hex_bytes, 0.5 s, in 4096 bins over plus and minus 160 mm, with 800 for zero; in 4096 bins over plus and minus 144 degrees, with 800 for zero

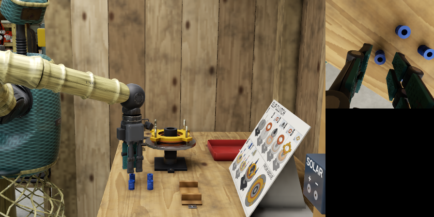R -97 452 1340, 0 100 -1, 41 -1 -91, 36. Base. Camera 512, 0 19 98, 100 -1 0

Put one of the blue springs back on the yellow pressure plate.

7F980A992800800800AE5800800800
